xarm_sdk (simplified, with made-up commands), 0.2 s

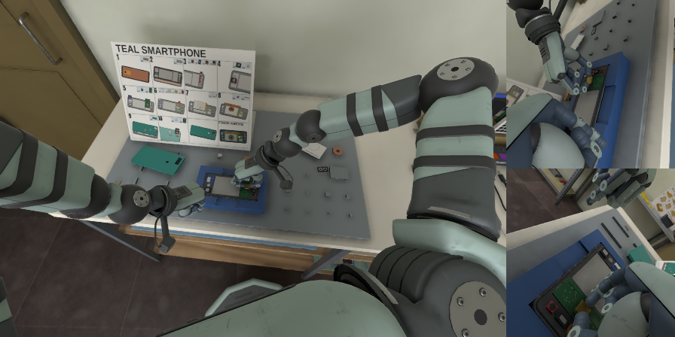R 422 -100 47, -5 2 -100, 32 95 0, 5, tips 16 27 91, 15 51 92, 5 37 55, -8 36 48. L 373 43 89, 1 -1 -100, -46 89 -1, 0, tips 18 -37 67, 14 -40 105, 5 -36 62, -8 -33 56. Base. Head -18 57. Camera 121 -22 630, 51 -16 -84, -31 -95 0
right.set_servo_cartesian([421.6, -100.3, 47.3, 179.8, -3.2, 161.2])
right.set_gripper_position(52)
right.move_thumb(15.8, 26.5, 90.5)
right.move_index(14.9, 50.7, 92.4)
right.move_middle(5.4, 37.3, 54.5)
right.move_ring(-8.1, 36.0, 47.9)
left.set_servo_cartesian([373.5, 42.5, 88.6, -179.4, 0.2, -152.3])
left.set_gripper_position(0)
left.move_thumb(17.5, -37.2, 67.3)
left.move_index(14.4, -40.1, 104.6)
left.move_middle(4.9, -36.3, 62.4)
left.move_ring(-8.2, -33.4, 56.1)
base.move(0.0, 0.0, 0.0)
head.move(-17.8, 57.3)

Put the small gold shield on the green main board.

right.set_servo_cartesian([421.9, -99.7, 45.6, 179.8, -3.3, 161.1])
right.set_gripper_position(0)
right.move_thumb(15.6, 31.0, 88.6)
right.move_index(16.2, 46.5, 89.8)
right.move_middle(5.5, 37.4, 54.5)
right.move_ring(-8.1, 36.0, 47.8)
left.set_servo_cartesian([372.9, 42.2, 88.9, -179.5, 0.2, -152.3])
left.set_gripper_position(1)
left.move_thumb(17.6, -37.3, 67.6)
left.move_index(13.7, -40.6, 104.8)
left.move_middle(4.9, -36.1, 62.5)
left.move_ring(-8.2, -33.2, 56.3)
head.move(-17.6, 57.3)
